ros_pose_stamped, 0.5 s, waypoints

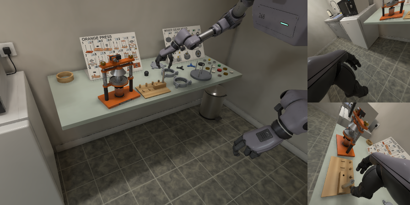R 347 -470 944, -1 0 -100, 99 -17 -1, 47, tips 14 16 124, 23 78 126, 5 78 125, -11 40 66, -27 37 59. L 200 256 947, -14 -15 -98, -99 10 12, 59, tips 15 -9 124, 24 -84 125, 5 -84 126, -11 -40 66, -27 -37 60. Base. Camera 654 650 1479, -18 -79 -58, -98 18 6
right_pose: {position: {x: 0.3467, y: -0.4702, z: 0.9443}, orientation: {x: -0.765, y: -0.645, z: 0.001, w: 0.003}}
right_gripper: {position: 0.0474}
right_thumb: {thumb_x: 0.0145, thumb_y: 0.0158, thumb_z: 0.1241}
right_index: {index_x: 0.0233, index_y: 0.0782, index_z: 0.1256}
right_middle: {middle_x: 0.0050, middle_y: 0.0781, middle_z: 0.1251}
right_ring: {ring_x: -0.0113, ring_y: 0.0403, ring_z: 0.0661}
right_little: {little_x: -0.0270, little_y: 0.0374, little_z: 0.0592}
left_pose: {position: {x: 0.2001, y: 0.2557, z: 0.9474}, orientation: {x: 0.670, y: -0.735, z: 0.011, w: 0.103}}
left_gripper: {position: 0.0594}
left_thumb: {thumb_x: 0.0151, thumb_y: -0.0095, thumb_z: 0.1243}
left_index: {index_x: 0.0239, index_y: -0.0839, index_z: 0.1254}
left_middle: {middle_x: 0.0050, middle_y: -0.0839, middle_z: 0.1257}
left_ring: {ring_x: -0.0113, ring_y: -0.0402, ring_z: 0.0659}
left_little: {little_x: -0.0270, little_y: -0.0372, little_z: 0.0597}
base: {forward: 0.0000, left: 0.0000, turn_left: 0.000}

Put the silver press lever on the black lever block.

right_pose: {position: {x: 0.3464, y: -0.4694, z: 0.8872}, orientation: {x: -0.764, y: -0.645, z: 0.001, w: 0.002}}
right_gripper: {position: 0.0314}
right_thumb: {thumb_x: 0.0153, thumb_y: 0.0236, thumb_z: 0.1242}
right_index: {index_x: 0.0218, index_y: 0.0664, index_z: 0.1256}
right_middle: {middle_x: 0.0050, middle_y: 0.0690, middle_z: 0.1250}
right_ring: {ring_x: -0.0115, ring_y: 0.0402, ring_z: 0.0662}
right_little: {little_x: -0.0275, little_y: 0.0374, little_z: 0.0588}
left_pose: {position: {x: 0.2002, y: 0.2558, z: 0.9475}, orientation: {x: 0.670, y: -0.735, z: 0.011, w: 0.103}}
left_thumb: {thumb_x: 0.0150, thumb_y: -0.0097, thumb_z: 0.1243}
left_index: {index_x: 0.0241, index_y: -0.0843, index_z: 0.1254}
left_middle: {middle_x: 0.0050, middle_y: -0.0838, middle_z: 0.1257}
left_ring: {ring_x: -0.0116, ring_y: -0.0408, ring_z: 0.0652}
left_little: {little_x: -0.0271, little_y: -0.0372, little_z: 0.0594}
